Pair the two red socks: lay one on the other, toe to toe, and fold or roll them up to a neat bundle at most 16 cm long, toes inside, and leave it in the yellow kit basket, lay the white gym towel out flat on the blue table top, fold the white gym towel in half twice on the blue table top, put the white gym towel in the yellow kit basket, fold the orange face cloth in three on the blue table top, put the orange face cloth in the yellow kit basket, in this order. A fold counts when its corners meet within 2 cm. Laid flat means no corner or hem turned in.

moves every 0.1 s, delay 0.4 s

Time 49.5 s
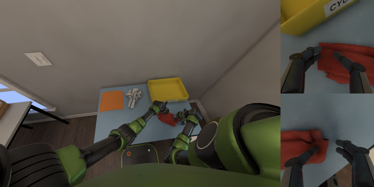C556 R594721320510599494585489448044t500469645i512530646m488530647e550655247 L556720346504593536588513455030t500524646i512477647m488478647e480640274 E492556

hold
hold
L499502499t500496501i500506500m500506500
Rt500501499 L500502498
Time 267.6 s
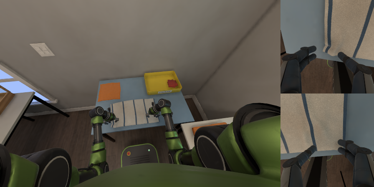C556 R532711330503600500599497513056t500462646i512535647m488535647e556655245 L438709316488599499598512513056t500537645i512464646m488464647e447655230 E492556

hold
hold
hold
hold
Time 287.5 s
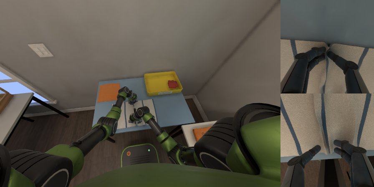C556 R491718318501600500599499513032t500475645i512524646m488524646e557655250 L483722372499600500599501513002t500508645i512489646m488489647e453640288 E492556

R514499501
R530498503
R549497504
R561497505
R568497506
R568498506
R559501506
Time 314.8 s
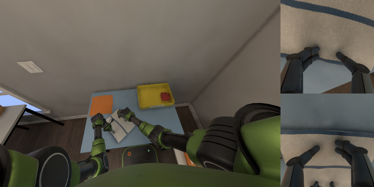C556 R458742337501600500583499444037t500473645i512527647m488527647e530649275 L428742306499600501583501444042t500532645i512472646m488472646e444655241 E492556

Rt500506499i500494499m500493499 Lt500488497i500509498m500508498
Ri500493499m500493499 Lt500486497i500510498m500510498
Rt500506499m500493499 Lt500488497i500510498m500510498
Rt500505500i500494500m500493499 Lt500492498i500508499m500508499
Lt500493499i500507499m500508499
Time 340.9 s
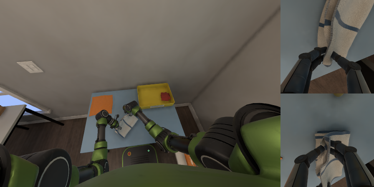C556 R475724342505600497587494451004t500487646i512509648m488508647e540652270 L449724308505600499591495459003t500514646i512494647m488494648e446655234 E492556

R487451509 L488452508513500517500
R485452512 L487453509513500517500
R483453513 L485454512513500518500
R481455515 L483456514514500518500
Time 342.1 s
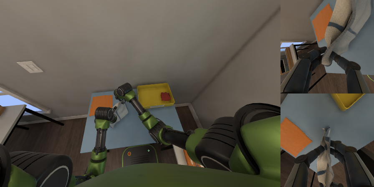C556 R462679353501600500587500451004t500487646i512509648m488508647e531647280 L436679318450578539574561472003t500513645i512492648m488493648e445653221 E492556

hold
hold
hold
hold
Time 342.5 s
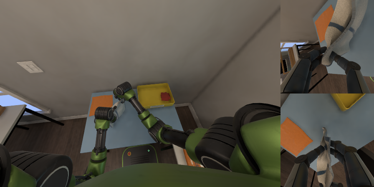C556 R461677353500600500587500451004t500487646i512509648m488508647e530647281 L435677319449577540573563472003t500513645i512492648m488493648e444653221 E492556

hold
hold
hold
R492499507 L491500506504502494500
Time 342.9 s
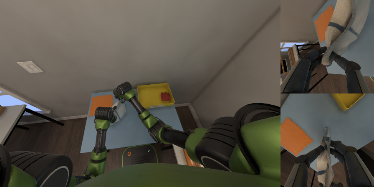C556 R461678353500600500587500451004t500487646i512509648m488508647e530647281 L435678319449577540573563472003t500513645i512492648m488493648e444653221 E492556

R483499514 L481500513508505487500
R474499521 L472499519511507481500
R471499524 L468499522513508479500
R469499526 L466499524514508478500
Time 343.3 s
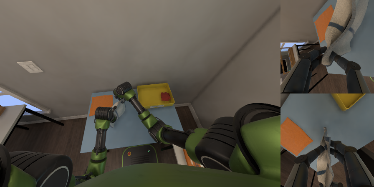C556 R461678353500600500587500451004t500487646i512509648m488508647e530647281 L435678319449577540573562472003t500513645i512492648m488493648e444653221 E492556

R472500524 L468499522513508479500
R484506513 L481505512507506483500
R499513500 L497512500500504488500
R514520488 L513519489494501493500
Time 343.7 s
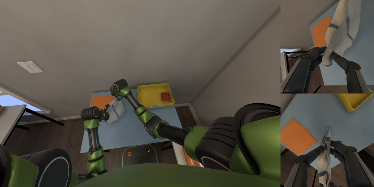C556 R453678361500600500587500451004t500487646i512509648m488508647e524642288 L427678326471580552583548472003t500513646i512492648m488493648e449654222 E492556

R523524481 L522523483490500496500
R527528478 L527527479487500498500
R528531477 L528530478485500498500
R529534477 L528533478484500498500
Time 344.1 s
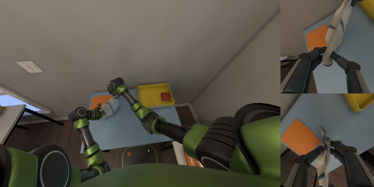C556 R449682364500600500587500451004t500487646i512509648m488508647e521639291 L422682329491581558590532469003t500513646i512493648m488494648e451654228 E492556

R530536477 L528535478484500498500
R530537476 L529536478483500497500
R530537475 L530537477483500497500
R530537475 L530536476483500497500
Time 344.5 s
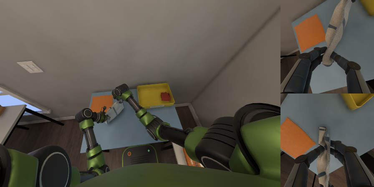C556 R456690358500600500587500451004t500487646i512509648m488508647e526644285 L429691323493588546590525465003t500513646i512493647m488494648e451654226 E492556

R530536475 L530536477484500498500
R528534477 L528533479485500498500
R524529480 L524529482487500498500
R516519487 L515519487
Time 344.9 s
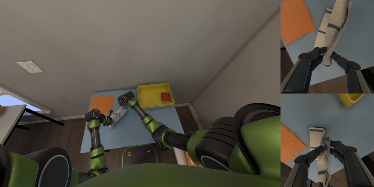C556 R467705349500600500587500451004t500487646i512509648m488508647e538651273 L441705314496597525591514461003t500514646i512493647m488494648e449654224 E492556

hold
hold
R500500499
L501499499500500499500
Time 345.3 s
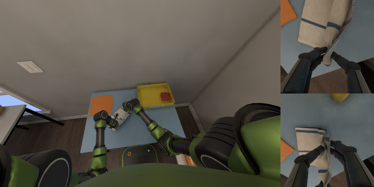C556 R475715342500600500587500451004t500487646i512509648m488508647e543653267 L448715308497599511591507459003t500514646i512493647m488494648e448654224 E492556

hold
hold
R494489505496500494500 L495489505505500501500
R488477512491500489500 L489477511510500501500
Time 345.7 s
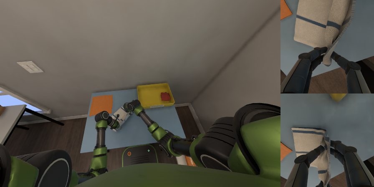C556 R476716341500600500587500451004t500487646i512509648m488508647e545653265 L449716307498600509591506459003t500514646i512493647m488494648e448654224 E492556

R480465520486499483500 L483466516515500502500
R478461522483499480500 L480462519517500502500
R477458523482498479500 L480459519519500503500
R478456521483499479500 L481458519519500503500
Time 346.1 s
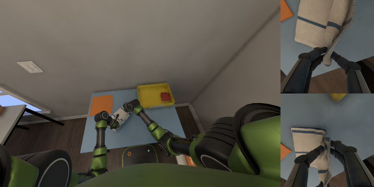C556 R474713343505600496587494451004t500487646i512509648m488508647e541652270 L448713309498599514591508459003t500514646i512493647m488494648e448654224 E492556

R483456519485499482500 L485458516518500503500
R487457515488499485500 L488459513516500502500
R491459512490499488500 L491460510514500502500
R493461510492500490500 L495462509512500502500
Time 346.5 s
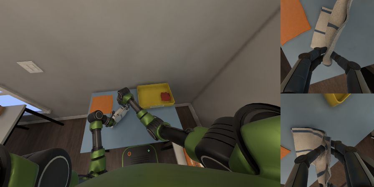C556 R468702349526594479584467456004t500488646i512509648m488508648e528644285 L442702315496595532591517461003t500514646i512493647m488494648e450653221 E492556

R498472506493500492500 L500473504
R504486500495500494500 L505486500502500500500
R511504494496500496500 L511503494495500499500
R516517488498500497500 L515516490490500499500
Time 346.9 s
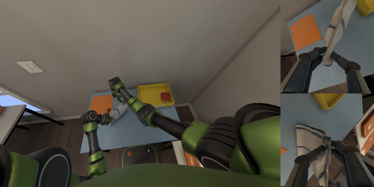C556 R464686355543583465576445464004t500489645i512510648m488509648e510625303 L437686321494586550590526466003t500513646i512493647m488494648e452653219 E492556

R520526484 L520526485488500499500
R523531481 L523531482487500498500
R526535479 L526535479488500498500
R528538477 L528537478488500498500
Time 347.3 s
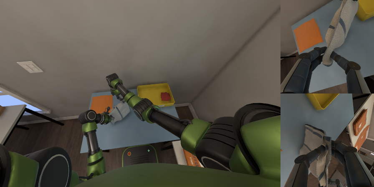C556 R465684355548578460572439467004t500489645i512510648m488509648e508622306 L439684321494587549590526465003t500513646i512493647m488494648e452653219 E492556

R530540476499500499500 L529539477488500498500
R530540475 L530539477489500498500
R530540475 L530539476489500498500
R530540475 L530539476489500498500
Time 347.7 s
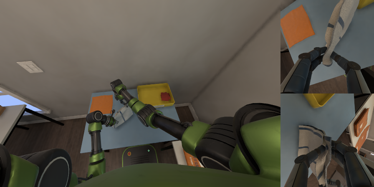C556 R473695348549578460572438467004t500489645i512510648m488509648e513630300 L447695314495593536591519462003t500514646i512493647m488494648e450653218 E492556

R530540475 L530539476488500498500
R530540475 L530539477488500498500
R530540476 L530539477488500498500
R530539476 L529539477489500498500
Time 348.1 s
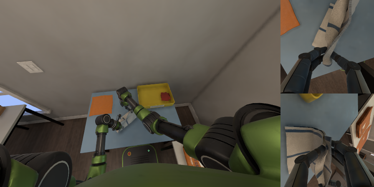C556 R484711339549577460571438468003t500489645i512510648m488509648e523640291 L458711305497598521591511460003t500514646i512493647m488494648e447652214 E492556

R528536477 L527536478490500498500
R526532479 L525531480492500498500
R522526481500500499500 L522526482
R520522483 L520522483
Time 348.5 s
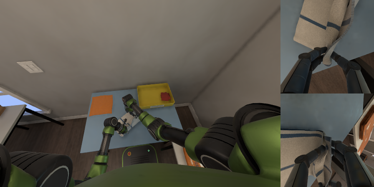C556 R493723332549577459571437468003t500489645i512510648m488509648e529645285 L467723298498600509591505459003t500514646i512493647m488494648e444652216 E492556

R519519484 L519519483
R518517485 L517516485
R512511490 L512511489
hold
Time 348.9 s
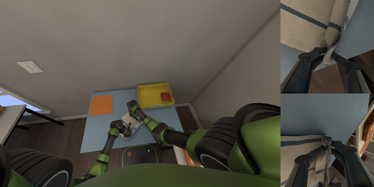C556 R501734325550577459571437468003t500489645i512510648m488509648e535649279 L475734292500600500591500459003t500514646i512494647m488494648e441653218 E492556

hold
hold
hold
R493490505500500501500 L493490506
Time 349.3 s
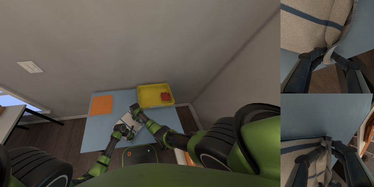C556 R506739321550576459571437468003t500489645i512510648m488509648e538651275 L480739287500600500591500459003t500514646i512494647m488494648e439652218 E492556

R486480512 L486480512501500500500
R478469519501500502500 L478470519502500500500
R474464522501500502500 L474465522503500501500
R472462524501500502500 L472462524503500501500
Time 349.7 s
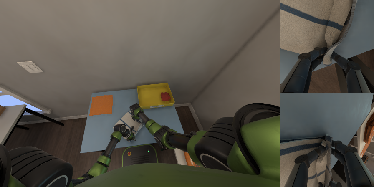C556 R506739321550576459571437468003t500489645i512510648m488509648e538651275 L480738287500600500591500459003t500514646i512494647m488494648e439652218 E492556

R472461525501500502500 L471462525503500501500
R472461525501500502500 L471462525503500501500
R472461524 L471462524503500501500
R472461524502500502500 L472462524503500501500
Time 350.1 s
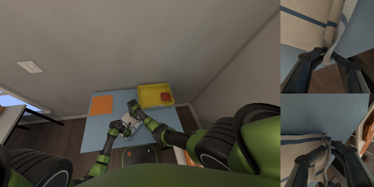C556 R498728329548578460572439467003t500489645i512510648m488509648e534648279 L471727295500600503591501459003t500514646i512494647m488494648e442653217 E492556

R473460524 L472461524503500501500
R473460524502500502500 L473461523507500502500
R474459524502500503500 L473460522511500503500
R475458523502500503500 L474459521515500503500
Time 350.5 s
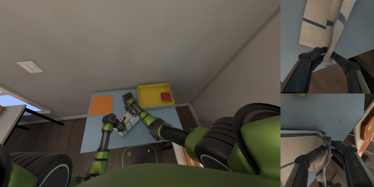C556 R489716336546579461573441467004t500489645i512510648m488509648e529645285 L463716302500600506591502459003t500514646i512494647m488494648e445653220 E492556

R476457522503500504500 L475458520517500503500
R476456521503500504500 L476458520519499503500
R476457522503500504500 L476459520519499503500
R475459522503500503500 L475460521519500503500
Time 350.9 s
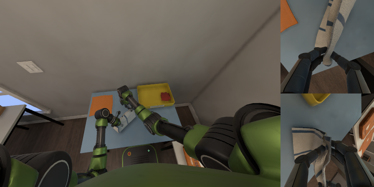C556 R479701346544582463575444465004t500489645i512510648m488509648e522639293 L452701312499598518591509459003t500514646i512493647m488494648e447654224 E492556

R474462523503500503500 L474463522519500503500
R473469523504500505500 L473470523517500503500
R473476523505500506500 L472478522514500503500
R472483523505500507500 L472484522511500503500
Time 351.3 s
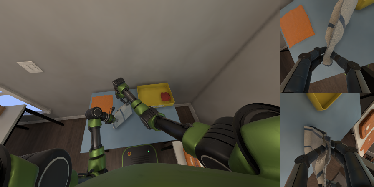C556 R470686354540585466578449463004t500489645i512510648m488509648e516632300 L443686320496592539591520463003t500514646i512493647m488494648e449654224 E492556

R472487523505500507500 L471488522510500502500
R473489522505500506500 L472490522510499502500
R476491520505500506500 L475492520509499501500
R484493513 L484494513506499501500
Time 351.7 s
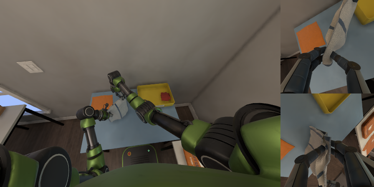C556 R461678361536588470580454461004t500488645i512510648m488509648e512626304 L435678327494584553590528466003t500513646i512493648m488494648e450654226 E492556

L493496505503500501500
L499498500
hold
hold
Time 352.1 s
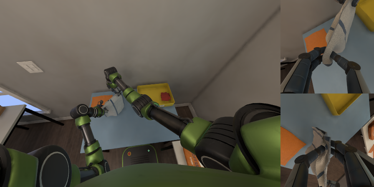C556 R452675369530592475583462459004t500488646i512510648m488508648e506617309 L425675335492578562590532470003t500513646i512493648m488494648e449655231 E492556

hold
hold
hold
L502500500
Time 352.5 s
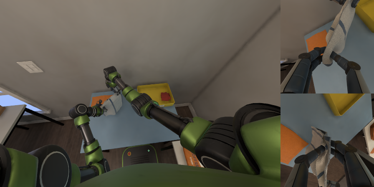C556 R451674370529593476583463459004t500488646i512510648m488508648e505615310 L424674336492577563589534471003t500513646i512493648m488494648e448655233 E492556

hold
hold
hold
hold
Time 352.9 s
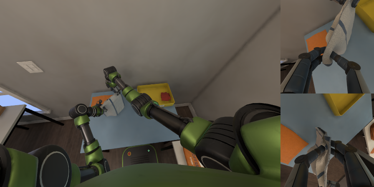C556 R451674370529593476583463459004t500488646i512510648m488508648e506615310 L424675336492577563589534471003t500513646i512493648m488494648e448655232 E492556

R501499499
hold
hold
hold
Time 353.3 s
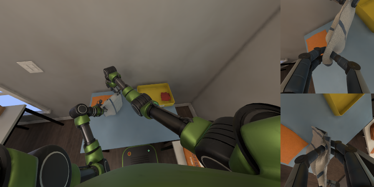C556 R451674370529593476583463459004t500488646i512510648m488508648e506615310 L424675336492577563589534471003t500513646i512493648m488494648e448655233 E492556

hold
hold
R508505494497500496500 L508504493498500500500
R514512489494500492500 L515510487495500500500
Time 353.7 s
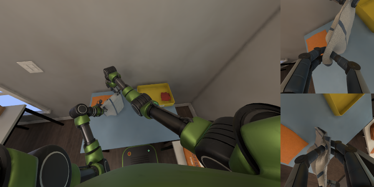C556 R451674370529593476583463459004t500488646i512510648m488508648e506615310 L424675336492577563589534471003t500513646i512493648m488494648e448655233 E492556

R519517484492500489500 L521514482493500499500
R521517482492500488500 L523515481493500499500
R524516480492500489500 L525515480493500499500
R526516479492500491500 L526515480493500499500
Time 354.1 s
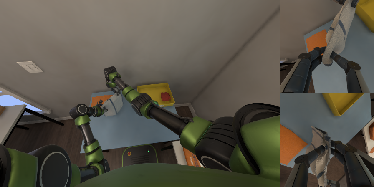C556 R452675369531591474582461459004t500488646i512510648m488508648e505615310 L425676335492578562590533470003t500513646i512493648m488494648e448655232 E492556

R527517478493501492500 L527516479493500499500
R527520478495501493500 L527518479492500499500
R528526477497500495500 L528525477490500499500
R530532475 L530531477489500498500
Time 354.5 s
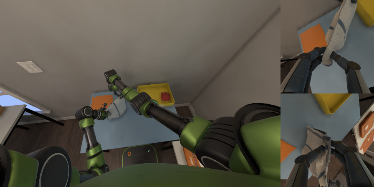C556 R459681363543584465576446464004t500489645i512510648m488509648e504613311 L433681329493583555590530468003t500513646i512493648m488494648e450654227 E492556

R532536474499500499500 L531536476488500498500
R532538474 L532538475487500498500
R532539474 L532539475487500498500
R531539474499500499500 L532538476487500498500
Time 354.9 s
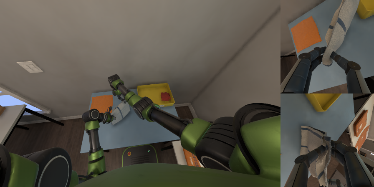C556 R468689356548578460572439467003t500489645i512510648m488509648e508620308 L442689322493588546590525465003t500513646i512493648m488494648e450653220 E492556

R531539474 L531538476487500498500
R531539474 L531538476487501497500
R532539474 L531539475487501497500
R532539474 L531539476488500497500
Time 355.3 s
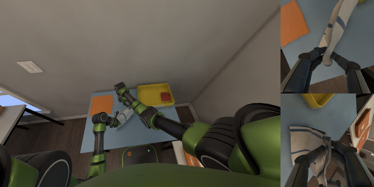C556 R480704346549577460571438467003t500489645i512510648m488509648e519635297 L454704312495595531591517462003t500514646i512493647m488494648e447652216 E492556

R532539474 L531539476488500498500
R531539475 L530538476488500498500
R528535477 L528534478489500498500
R525530479 L525530480492500498500
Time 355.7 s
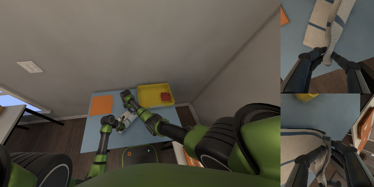C556 R489716339549577459571437468003t500489645i512510648m488509648e525641290 L463716305498598517591509459003t500514646i512493647m488494648e445652216 E492556

R522525482 L522526482495500499500
R519522484 L520522484
R518520484 L518520485
R516518486 L516518486
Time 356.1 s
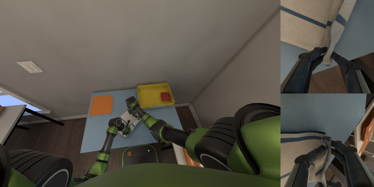C556 R499729331549577459571437468003t500489645i512510648m488509648e532647283 L473729297499600504591502459003t500514646i512494647m488494648e442653219 E492556

R512513489 L511512490
hold
hold
hold
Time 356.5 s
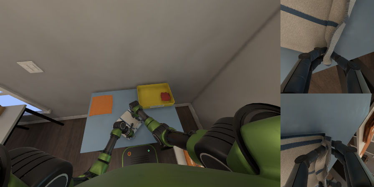C556 R505737325549577459571437468003t500489645i512510648m488509648e536649278 L479737291499600500591501459003t500514646i512494647m488494648e440653220 E492556

hold
R504498497m500487494 L504500496
R507497494t500508496i500492495m500493496 L507500493t500490495i500505497m500507496
R510497492t500494499i500506498m500508498 L510500491t500504498i500490499m500491498
R510496491t500481501i500518499m500519499 L510500491t500516499i500478500m500480499
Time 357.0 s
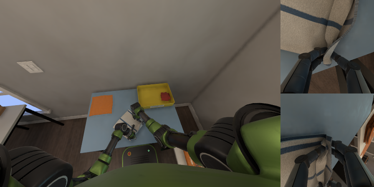C556 R507739323549577459571437468003t500489645i512510648m488509648e538650276 L481739290500600501591501459003t500514646i512494647m488494648e439653220 E492556

R511497491t500479501i500520499m500521499 L510500491t500518500i500476500m500478499
R510496491t500481501i500517500m500518500 L510499491t500516500i500481500m500480499
R510497491t500490500i500508500m500508500 L510499492t500507500i500491500m500489500
R510497491t500494500 L510499492t500502500i500497500m500496500
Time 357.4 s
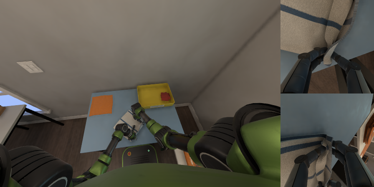C556 R509739322549577459571438468005t500488644i512512647m488511647e540651274 L483739288500600501591501459005t500515645i512492646m488492647e439653219 E492556

R511497491 L510500492
R511497491 L510500491t500499500
R511497491 L510499491
R510497491t500501500 L510499492
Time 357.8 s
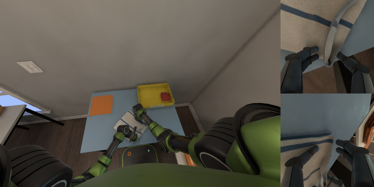C556 R512738319549577460571438467046t500468645i512531647m488531647e543652270 L486739285500600501591501459046t500533645i512469646m488470646e437653219 E492556

R507496494 L507497494
R504496496t500502500 L504496497
R501496499t500502500
Rt500502500 L500498499
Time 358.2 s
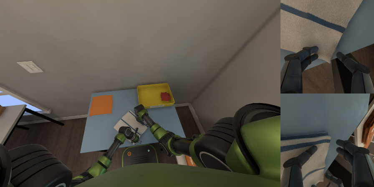C556 R516736316549577459571438468049t500465645i512531647m488531647e547654265 L490739282500600501591501459046t500532645i512469646m488469646e435652219 E492556

hold
hold
hold
hold
